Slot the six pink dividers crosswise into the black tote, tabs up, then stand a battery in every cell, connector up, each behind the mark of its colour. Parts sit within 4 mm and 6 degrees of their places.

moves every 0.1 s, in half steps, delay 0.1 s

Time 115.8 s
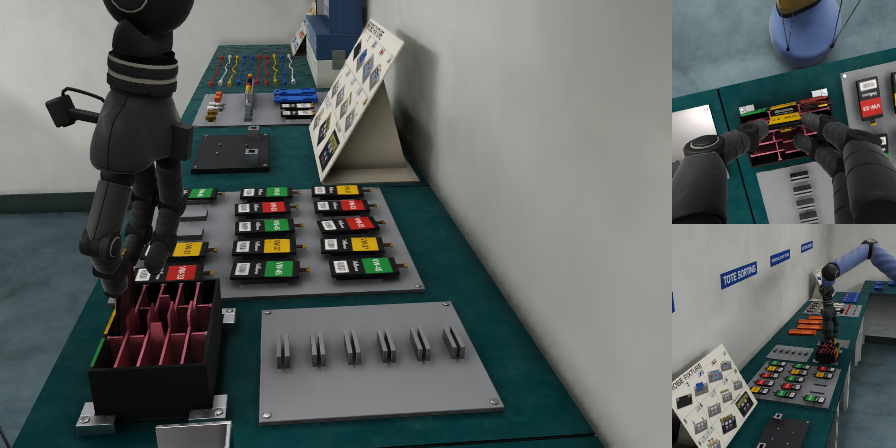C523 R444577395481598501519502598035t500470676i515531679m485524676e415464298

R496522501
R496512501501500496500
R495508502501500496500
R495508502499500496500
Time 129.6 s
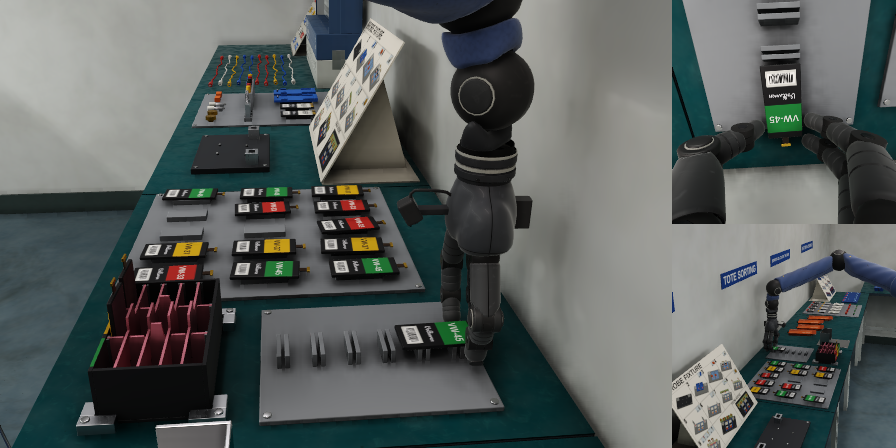C523 R534600403500600502508498600050t500463677i515535678m485536678e452478337

R508498503500512500500
hold
hold
hold
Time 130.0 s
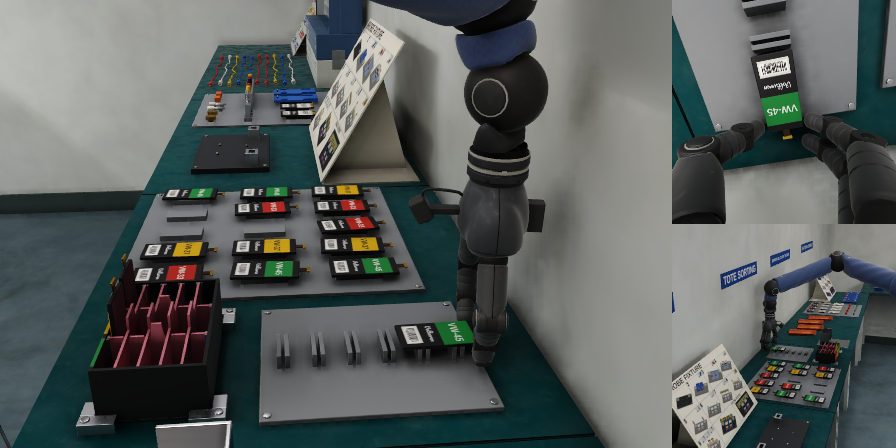C523 R535600403500600502514498599050t500463677i515535678m485536678e453479338

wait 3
R499496502500498500500t500504500i500496500m500496500
Rt500505500i500495500m500495500
Rt500505500i500495500m500495500
Rt500501500i500499500m500499500
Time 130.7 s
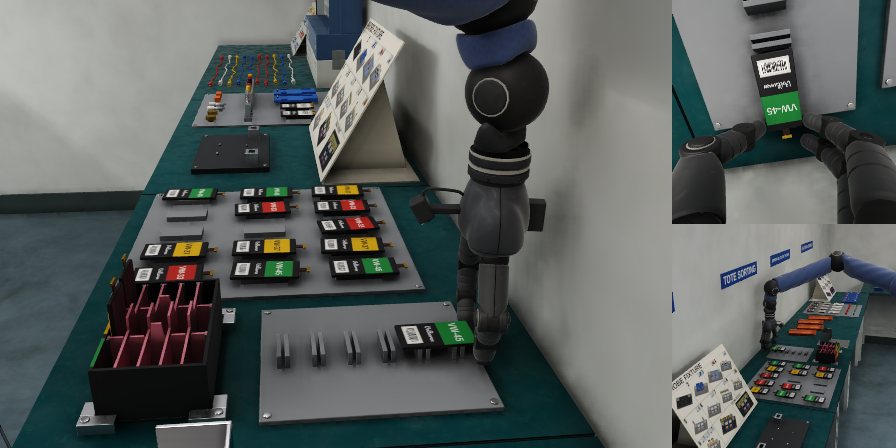C523 R536600403500600502513498599043t500467677i515532678m485532678e453479338

Rt500503499i500498499m500498499
Rt500505499i500496499m500497499
R495492502
R491476501t500505499i500495499m500497500
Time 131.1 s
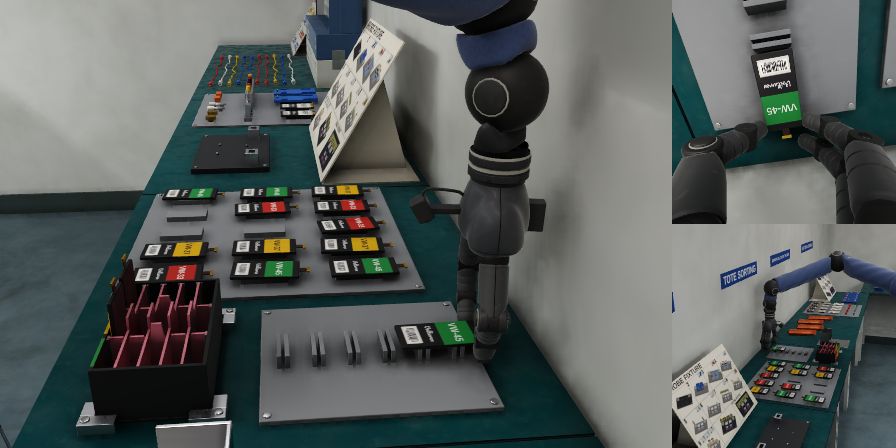C523 R536600403500600502513498599040t500468676i515532678m485530677e453479338

R485456499i500494499
R469440498m500498500e483472482
R451432496e474468470
R436434495t500505499e469474460
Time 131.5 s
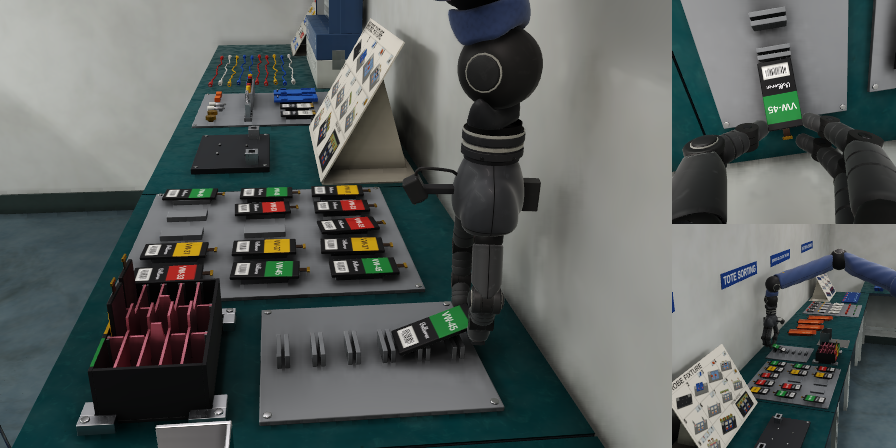C523 R531591403500600502513498599038t500469676i515532678m485527677e448473333

R430446495e468482457
R432464494e472488463
R438478496499498502500
R444486496i500493499m500499500
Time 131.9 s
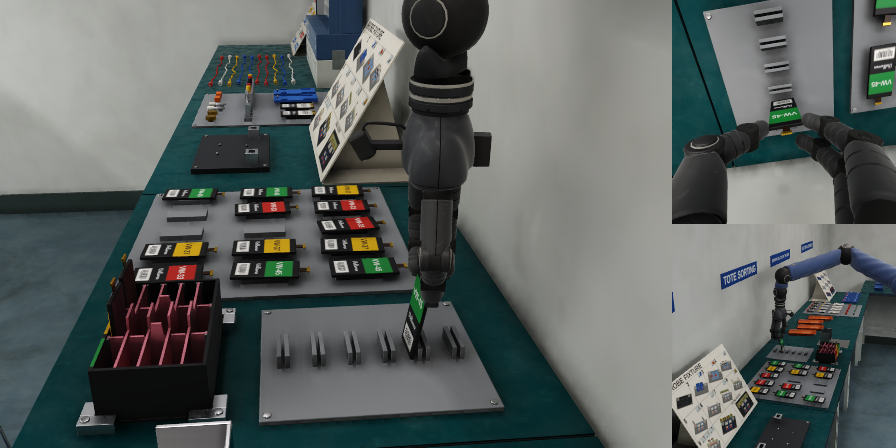C523 R519582402501600502513498599037t500470676i515532678m485527677e443470326

R448484497
R459456497
R466430495
R446434484500502506500e472478476
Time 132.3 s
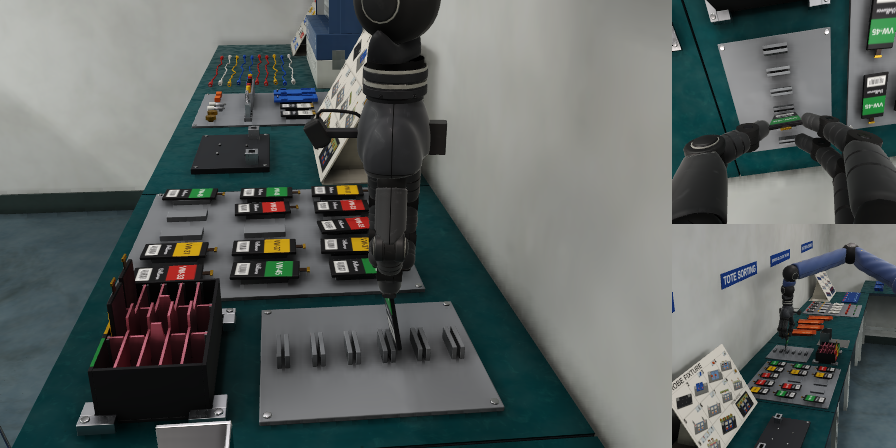C523 R509577401501600502512498599036t500470676i515532678m485526677e438469320

R419454477499502510500e466490463
R402470471498502512500e462500455
R397480467498502512500e459502454
R397484467498502512500e455492457
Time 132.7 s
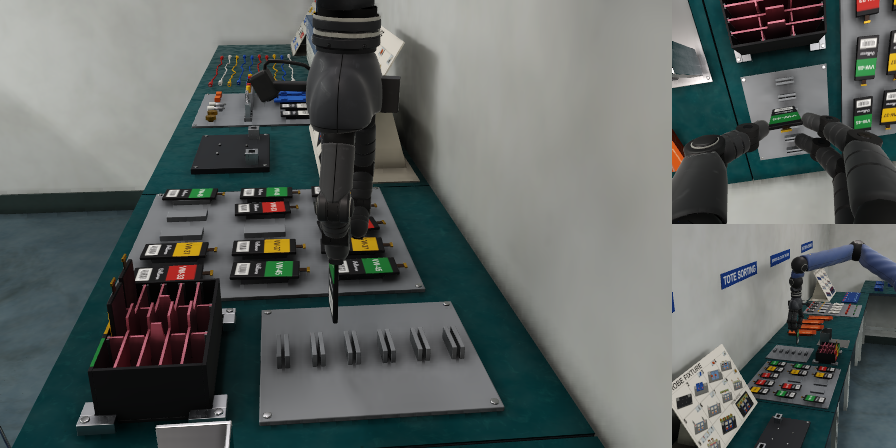C523 R491566395495600501513499599037t500470676i515532679m485526677e427466309

R396484469498502512500e452484460
R396484471500500513500e450482462
R396488469500500513500e445484458
R397490467e441490457
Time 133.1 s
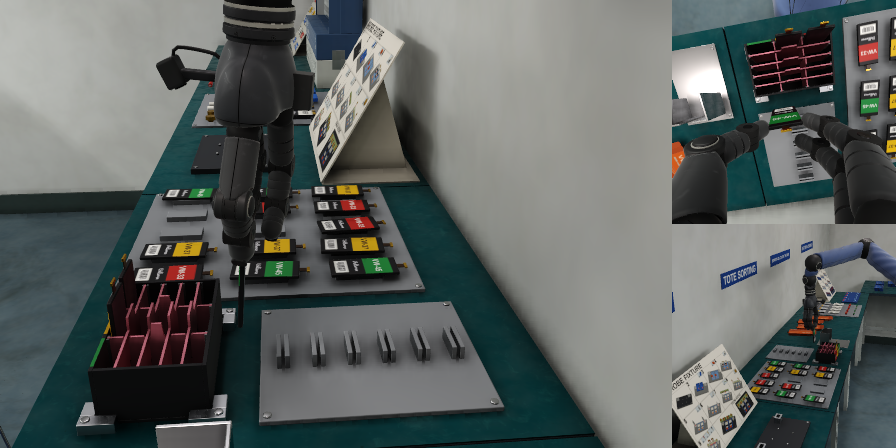C523 R472564389489599501514500599037t500470676i515532679m485526677e418463302

R396494469e436500451
R406496472e441508455
R423496478e451506464
R453496488e472504482
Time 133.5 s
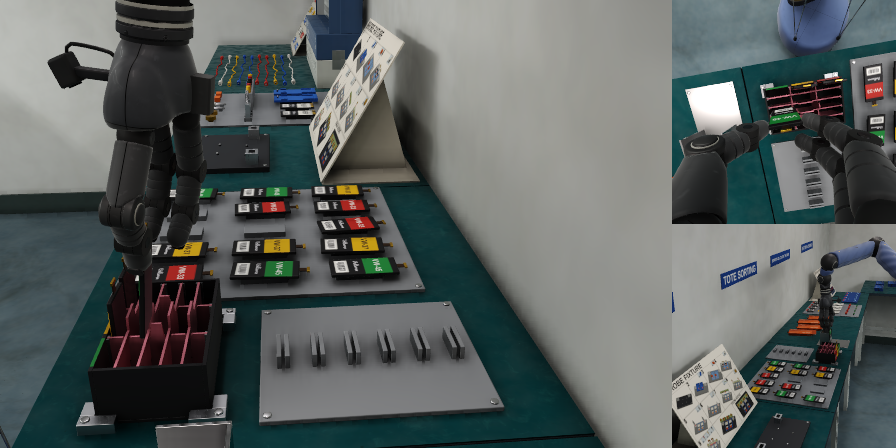C523 R451563383487599501514501599037t500470676i515532679m485526677e405462292

hold
hold
R499498502499500502500
hold
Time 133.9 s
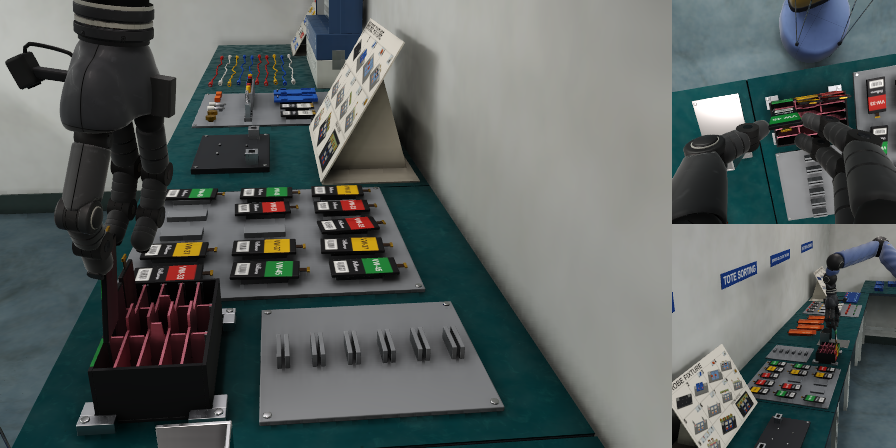C523 R445563381486599501514501599037t500470676i515532679m485526677e401462290

Ri500492498
hold
hold
R500524500499500508500t500506499i500491498m500498500
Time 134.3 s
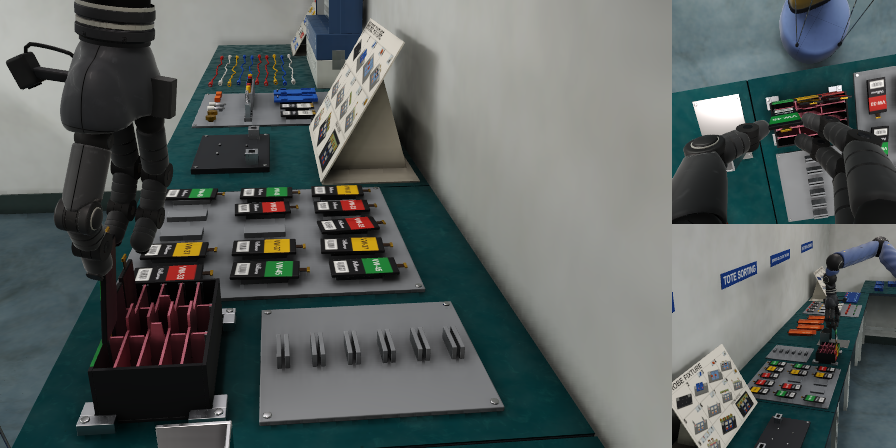C523 R445563381485599501514501599037t500470676i515532679m485526677e401462290

R502548501501502515500t500507498i500490497m500497499
R504562501502502513500t500508498i500489497
R500560500500500506500e521518507
R496550499m500499500
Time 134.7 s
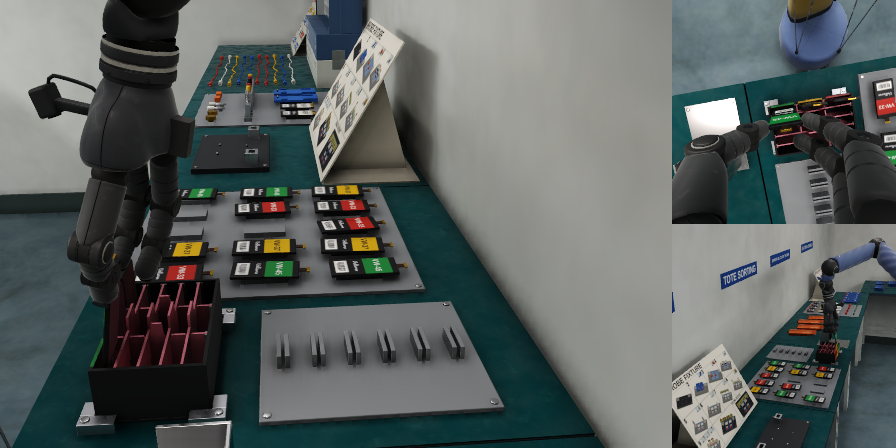C523 R446572381477597502515502599035t500470676i515532678m485524677e406464292

R493534502499500496500
R491522501503500492500
R493512502503500492500
R494508500500500494500
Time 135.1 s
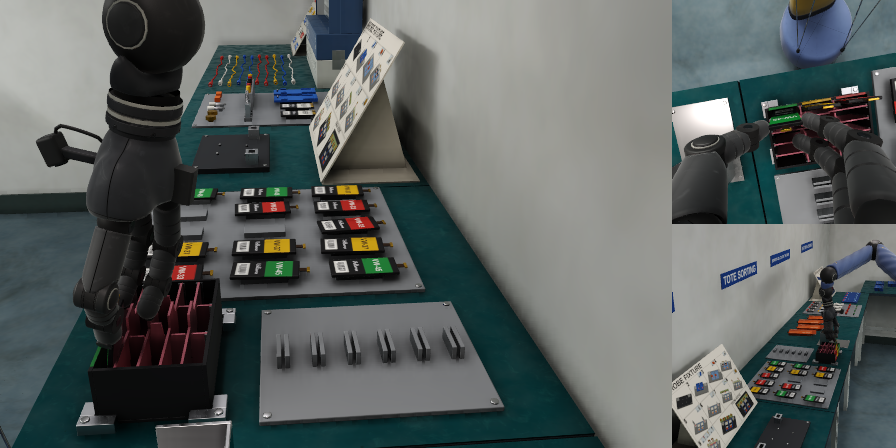C523 R445581381478598501515502599035t500470676i515532678m485523677e408467292

R496506501500500494500
R496506501
R493506502501500496500
R495502502499500496500
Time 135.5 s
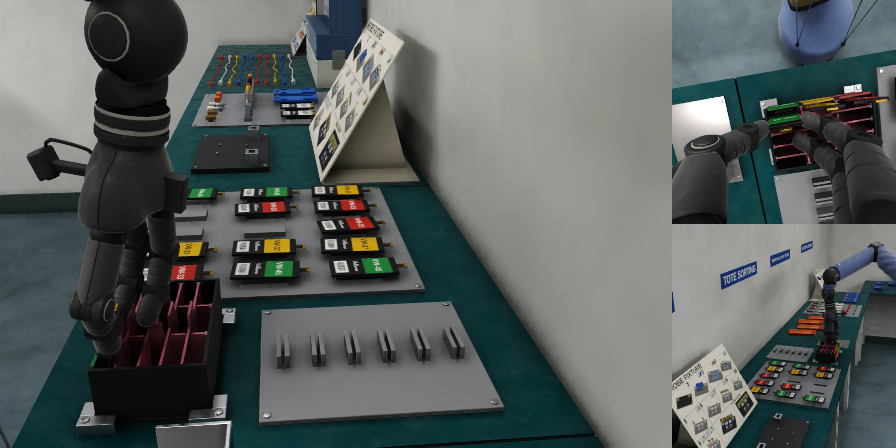C523 R445583381482598502515501599034t500470676i515532678m485523677e406470290

hold
hold
R497498501
hold
R497498501
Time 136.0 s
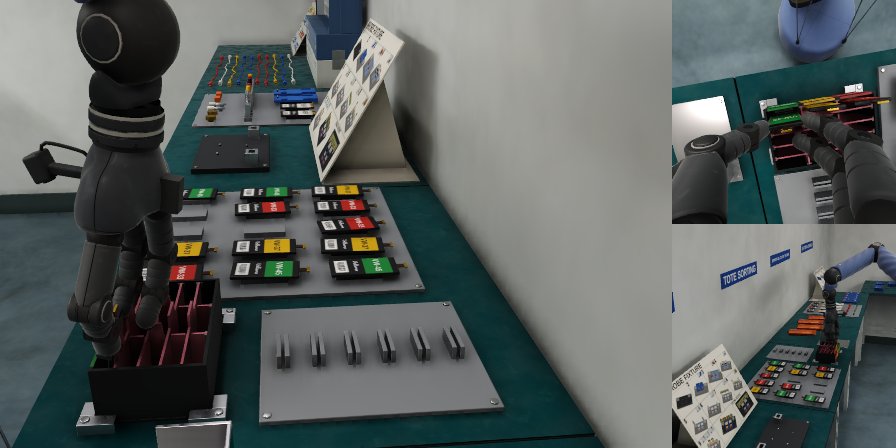C523 R445583381484599502515501599035t500470676i515533678m485523677e406470289

hold
Rt500506499i500490498
Rt500503499i500496499
Rt500499500i500501500
Rt500498500i500502500m500502500
Rt500497500i500503500m500504500
Rt500496500i500504500m500505500
Rt500496500m500509501
Rt500497500i500500499m500508501
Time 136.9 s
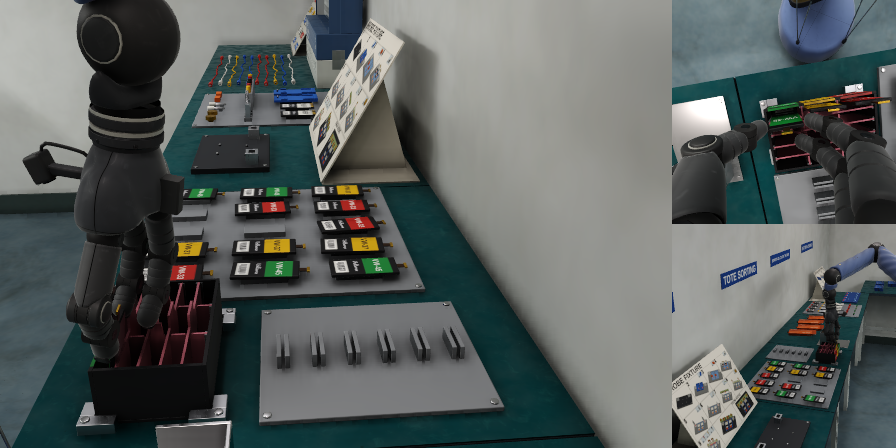C523 R445583381484599502515501599043t500466676i515536678m485527677e406470289

Ri500498500
R499496502i500498500m500503501
R501496503
R502492501m500501500
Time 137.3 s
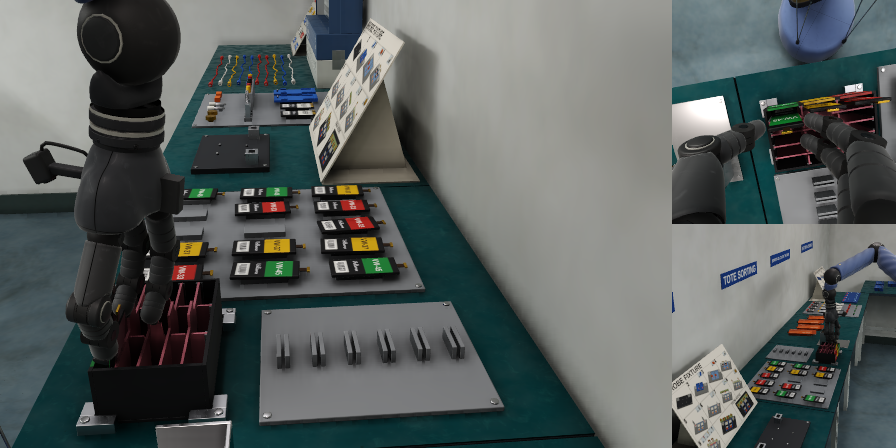C523 R445583381484599502515501599048t500464676i515535678m485534678e406470289

R502484501m500501500
R500470506503500497500
R498458512506502494500
R493458521513502487500
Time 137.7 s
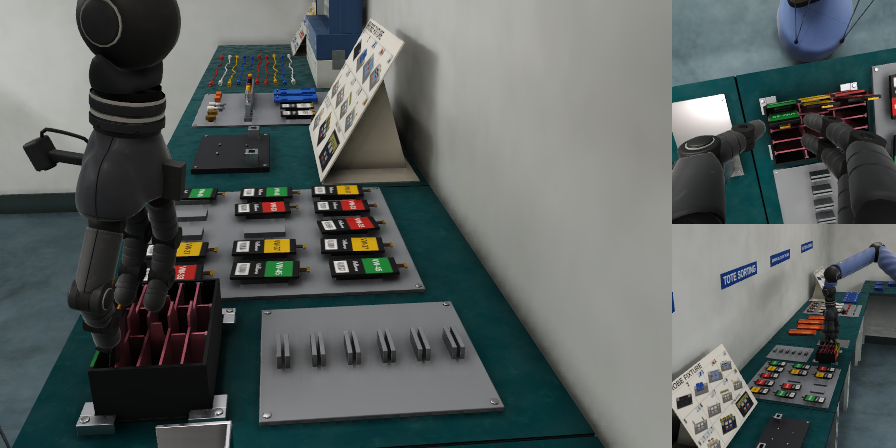C523 R445578382486599504515498599048t500464676i515535678m485535678e403470288

R492464531517502481500
R492476537517502482500e465556465
R492486542512500489500e489540483
R495498532506500494500e498518495
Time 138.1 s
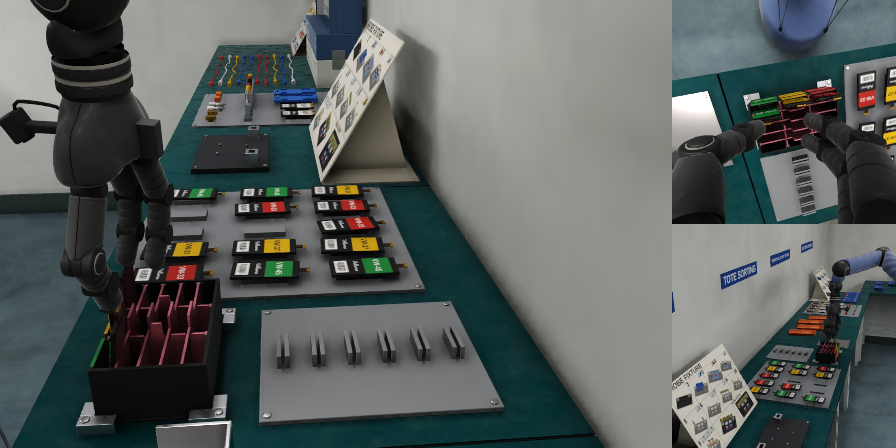C523 R444573388497599514515487598048t500464676i515535678m485535678e397477282

hold
R495500502
R494502498
hold
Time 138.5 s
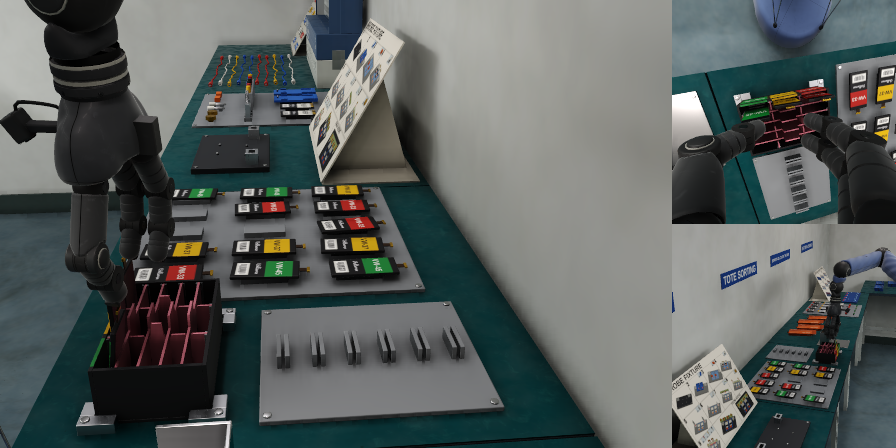C523 R444574391499599516515485598048t500464676i515535678m485535678e397479282

hold
hold
R497500503t500499501
R495500502
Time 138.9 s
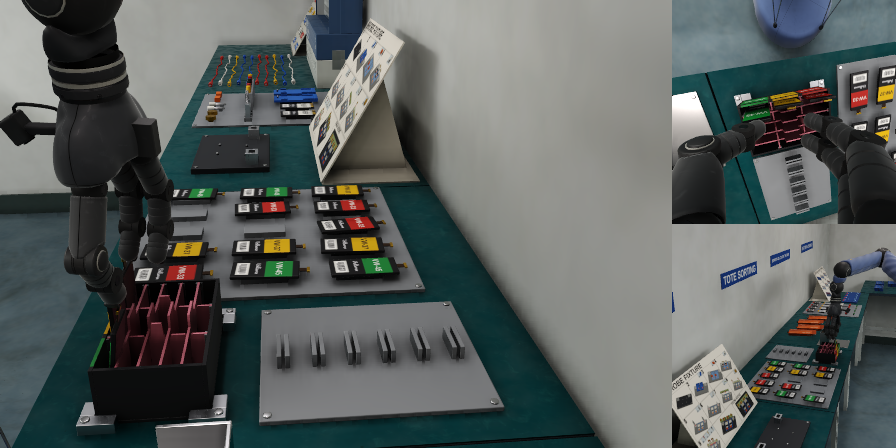C523 R444574391499599515515485598048t500464676i515535678m485535678e397478282

R491500501t500498501
R487500502
R483502501
R483502501
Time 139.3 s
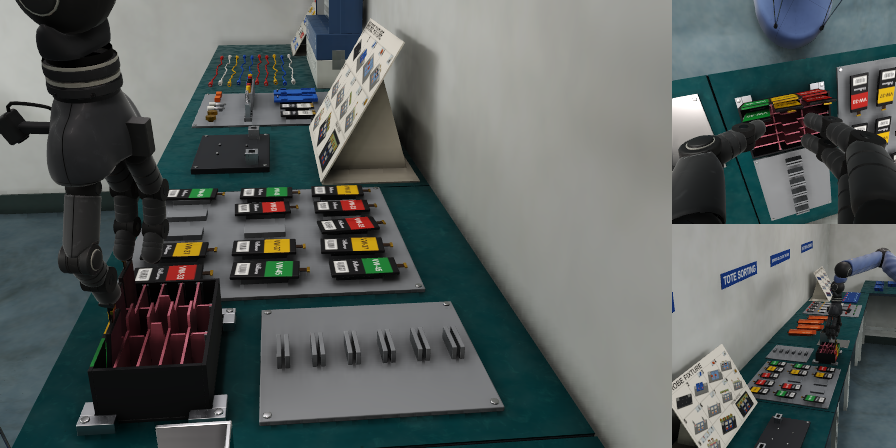C523 R443574391499599515515485598048t500464677i515535678m485535678e397479282

R485502501
R487502502
Rt500497500
R495502502
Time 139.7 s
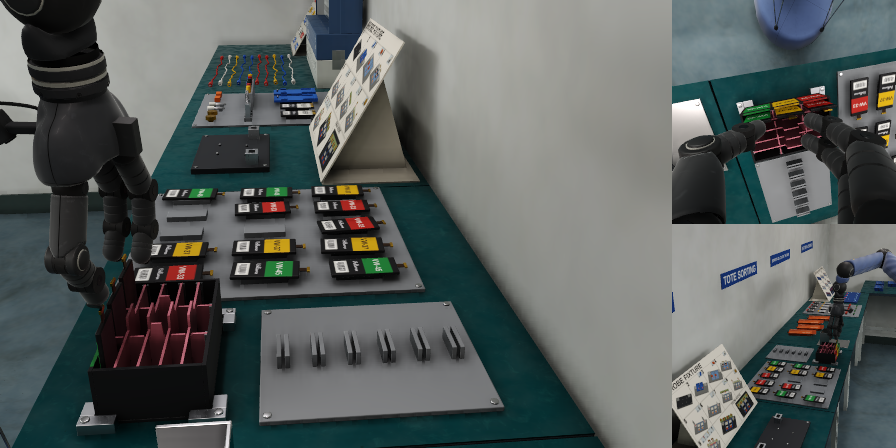C523 R440574390499599515515485598048t500464677i515535678m485535678e396480281

hold
R497500501
R497498501t500497501
hold
hold
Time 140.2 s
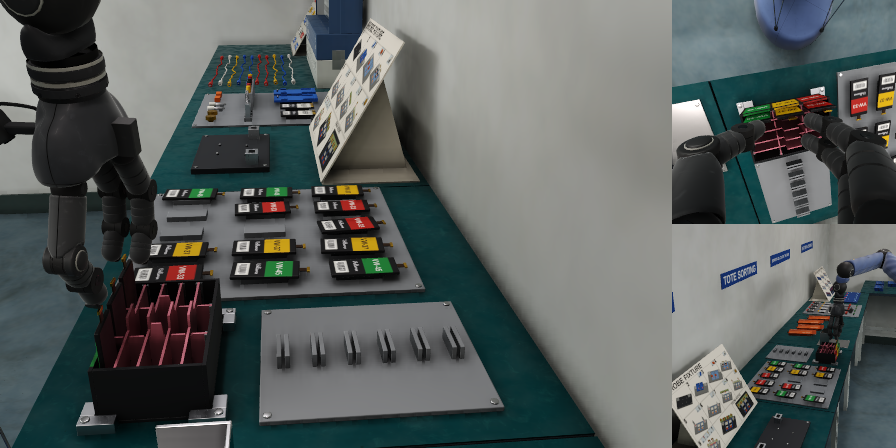C523 R440574390499599515515485598049t500464676i515535678m485535678e396480281

R497498501t500498501
R497494501
R499490504t500497501i500501500m500501500
R503482510496500501500t500499500
R510472514489500501500t500501500
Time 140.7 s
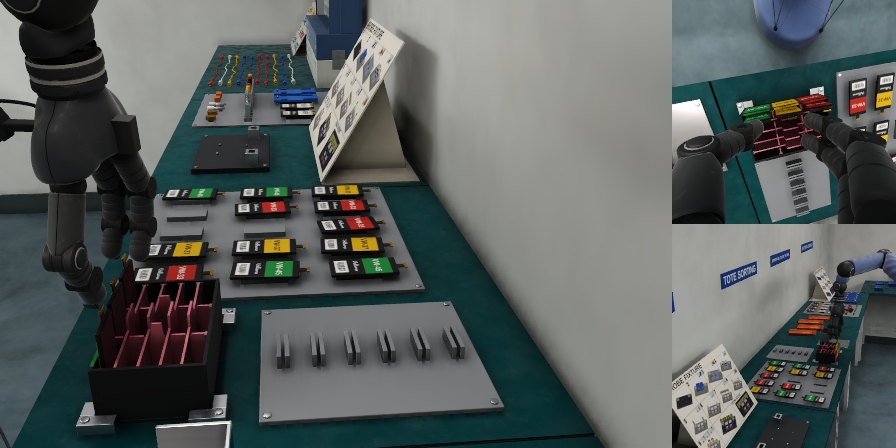C523 R440572391499599515515485598052t500461677i515535678m485535678e397478282

R519472524482500498500t500502499
R524478527480500497500e559412569
R516486520485500499500e540442550
hold
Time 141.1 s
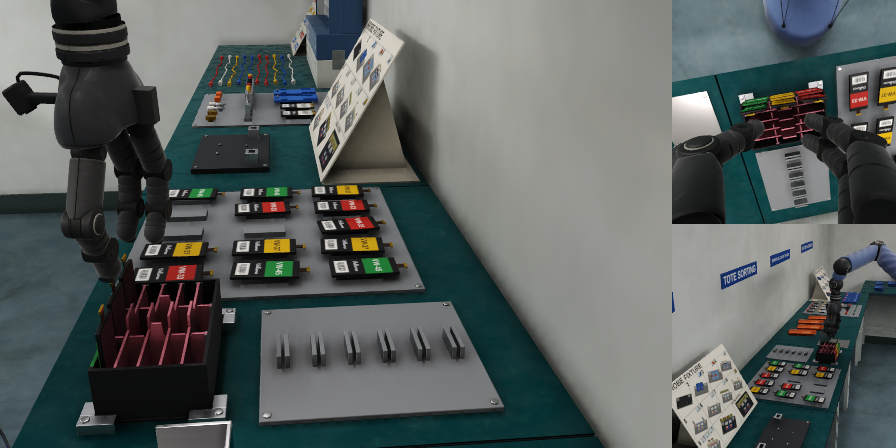C523 R445568395499600503515497599050t500463676i515536678m485536678e408461294

hold
hold
hold
hold
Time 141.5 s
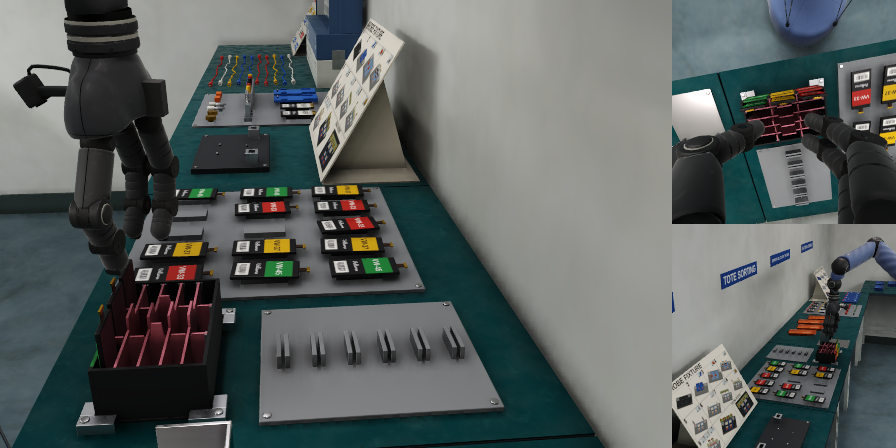C523 R445568394499600502515498599050t500463676i515536678m485536678e408462294

hold
hold
hold
R519498536501496498500
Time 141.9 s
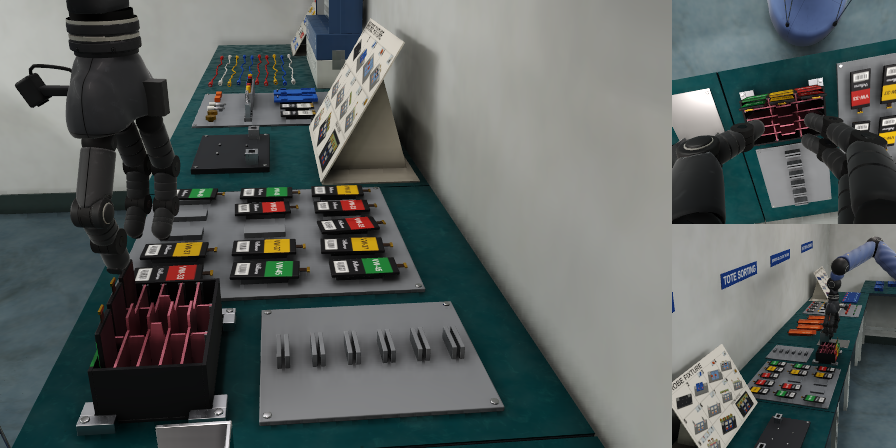C523 R445568395499600502515498599050t500463676i515536678m485536678e408462294

R542500569501492498500
R554504590498490499500e574452587
R556504595500490500500e571458590
R556502595501490498500e567468588
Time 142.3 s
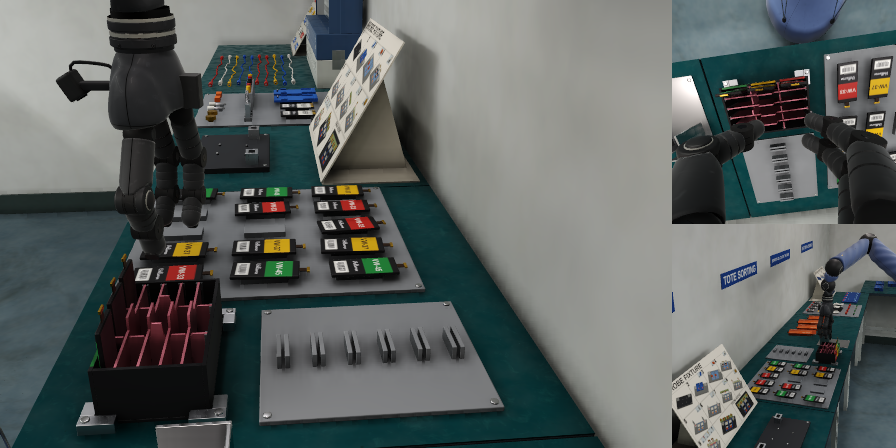C523 R453568406499600501511499599050t500463676i515536678m485536678e419454307

R557502593503490499500e563480587
R558504591503490499500e559486588
R557508593503488499500e556492589
R555516593501488498500e556500589
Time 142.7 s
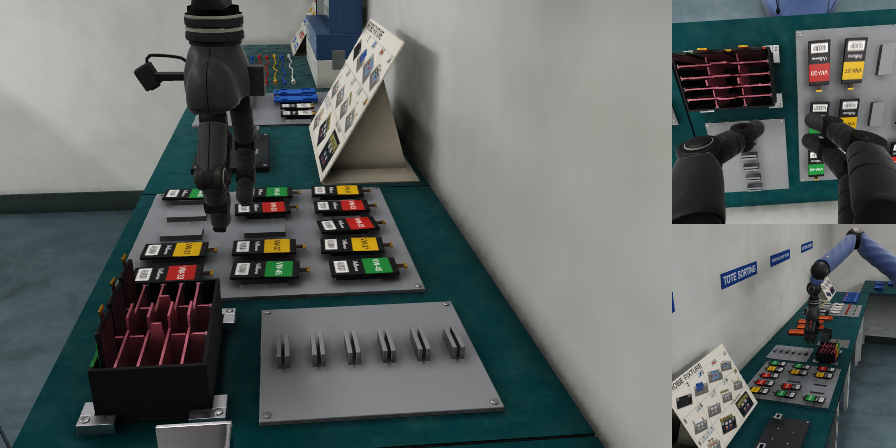C523 R467570428499600501502499600050t500463676i515536678m485536678e437447333

R555524593501490498500e556508589
R556530591501492496500e553514588
R556530591503490497500e548516588
R554530588503490499500e546520589
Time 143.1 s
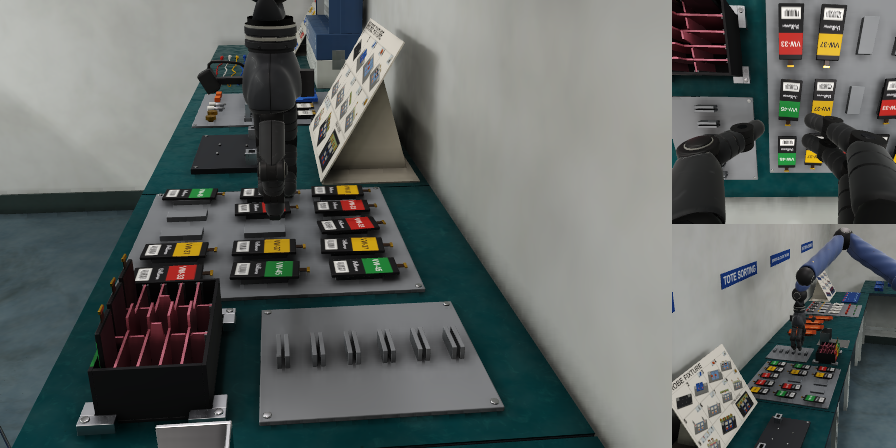C523 R480576447499600501495499600050t500463676i515536678m485536678e448448354

R554532590501490498500e543522591
R554532590501490498500e541526592
R554530590501490496500e536528593
R554532588501490496500e532530593
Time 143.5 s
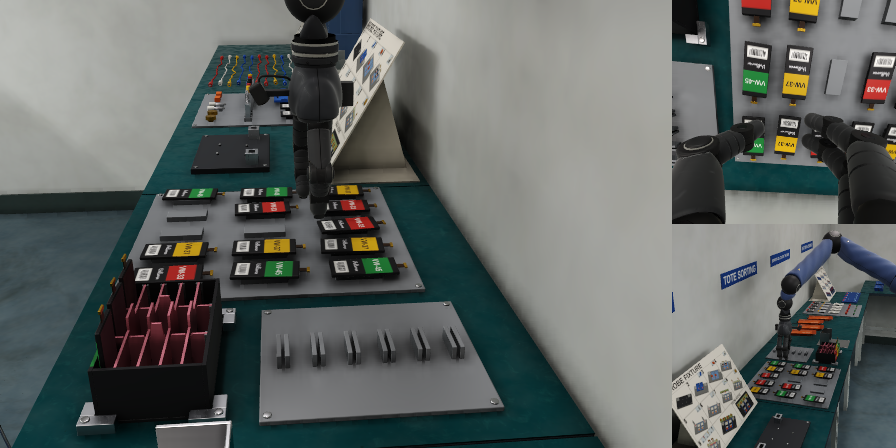C523 R492583466499600501487499599050t500463676i515536678m485536678e457452374

R555532586501490498500e529534594
R549528578501492498500e523532586
R539522566501492496500e517526569
R523512539e510518539
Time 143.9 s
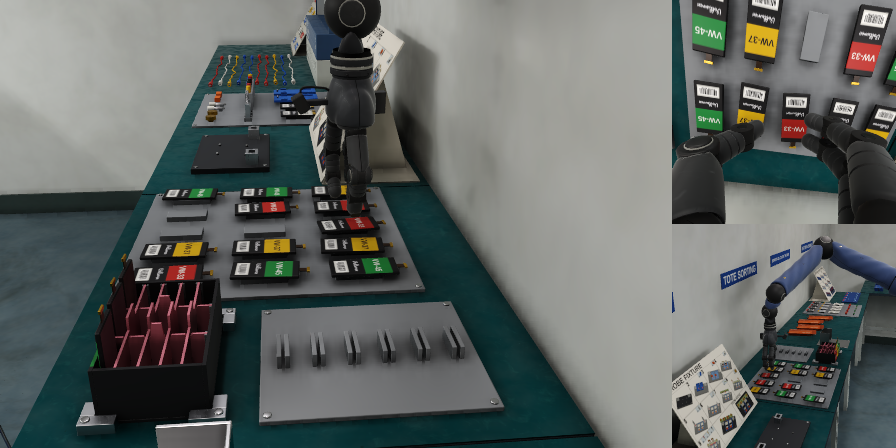C523 R502589481499600501481499598050t500463676i515536678m485536678e461456389

Re504510512
hold
hold
hold
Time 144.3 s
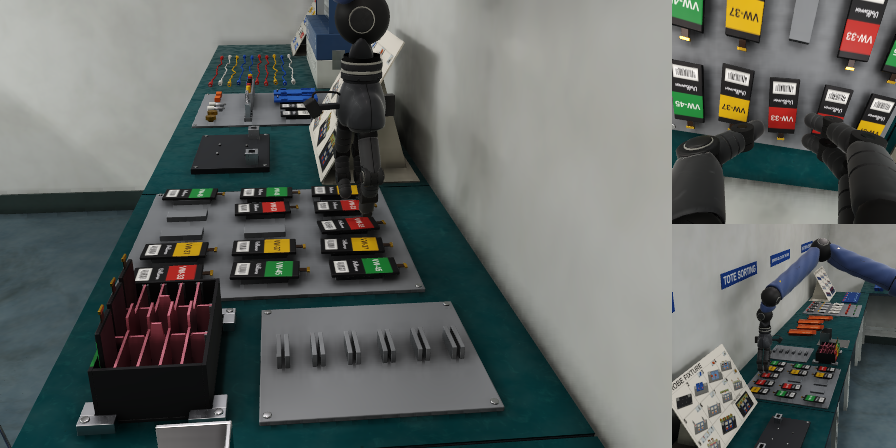C523 R505591486500600502479499598050t500463676i515536678m485536678e462458394

R499498502500500500500
hold
hold
hold
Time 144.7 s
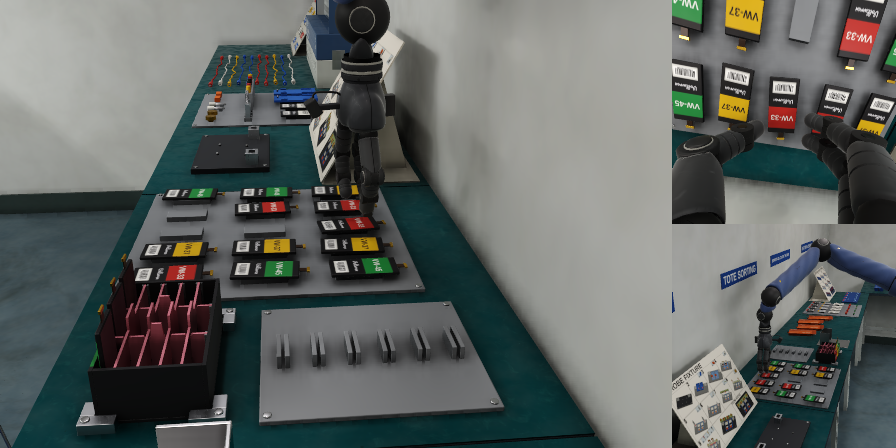C523 R506591486500600502479498598050t500463676i515536678m485536678e462458394

R498514499500502500500
R500532500
R500544500
R499540502
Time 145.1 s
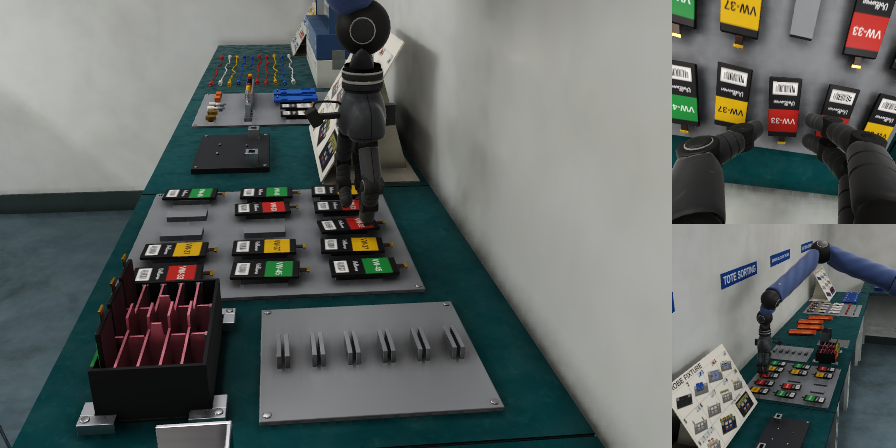C523 R506596486500600502480498598050t500463676i515536678m485536678e463460395

R497524501
R497508501
hold
hold
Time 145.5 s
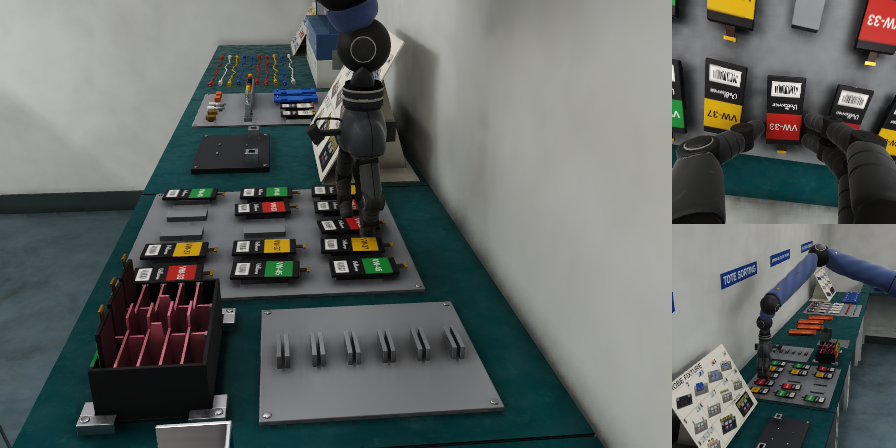C523 R506601486500600502480498598050t500463676i515536678m485536678e465464395

R497498501t500504500i500496500m500496500
Rt500507500i500494500m500494500
Rt500503500i500497500m500498500
Rt500499500i500497500
Rt500503499m500498499
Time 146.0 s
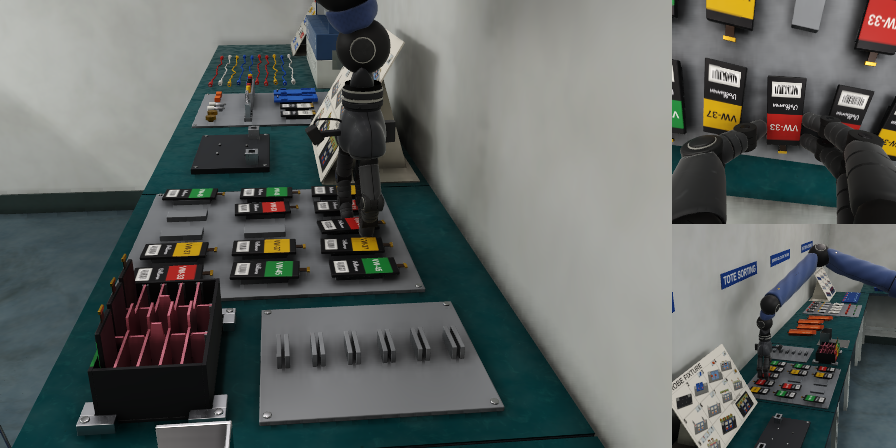C523 R506601486500600502480498598044t500466677i515532678m485533678e465464395

Rt500507499i500495499m500494499
Rt500511497i500493498m500492498
hold
R498492499i500492498m500492498e499498502
R500462494e493480496
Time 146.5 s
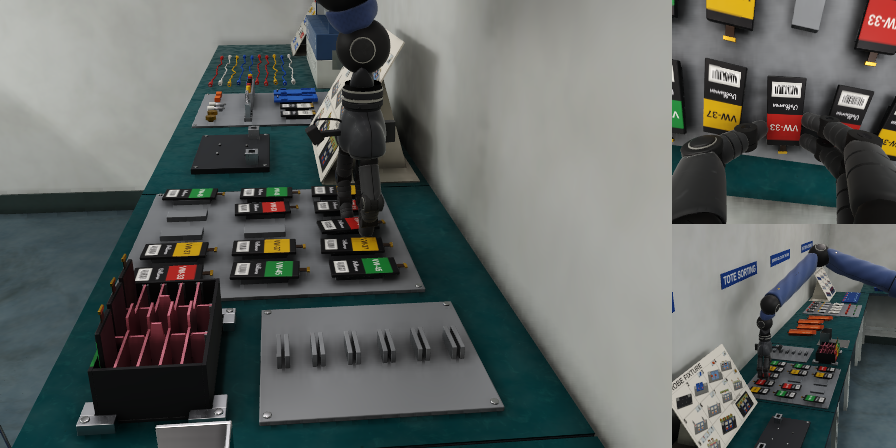C523 R506601486500600502480498598041t500468676i515531678m485532678e464464395

R503434484500502500500e487466481
R512438453e491484446
R521464420500504500500e498516419
R528488400e497522415
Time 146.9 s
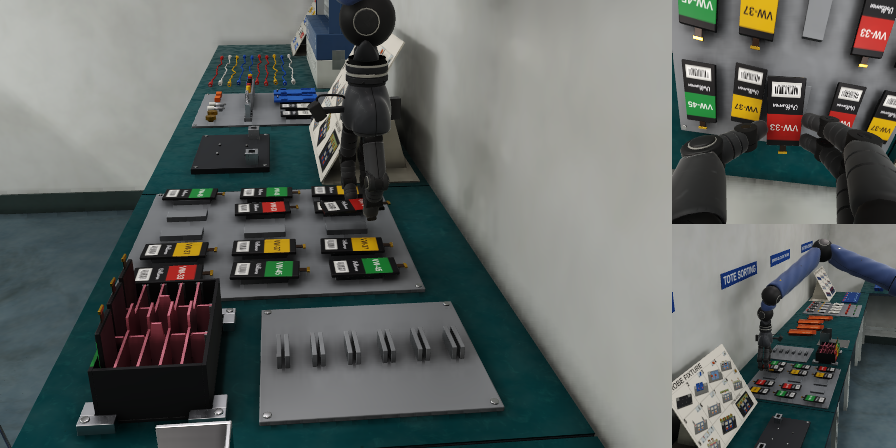C523 R509590476500600502482498598041t500468676i515531678m485532678e462460384

R528498398499504502500e492514423
R528500400e492524423
R527498402498504499500e492536417
R527498397498504499500e488528422
